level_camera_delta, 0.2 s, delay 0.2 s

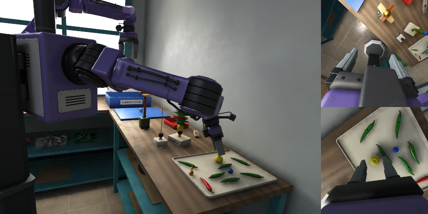R 278 357 781, 38 93 0, 2 0 -100, 46. L -182 -18 1119, 0 100 0, 81 0 -58, 94. Base. Camera 426, 1 23 97, 100 -6 0

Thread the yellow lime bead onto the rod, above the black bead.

R500521500500500500500 L500500500 B500500500
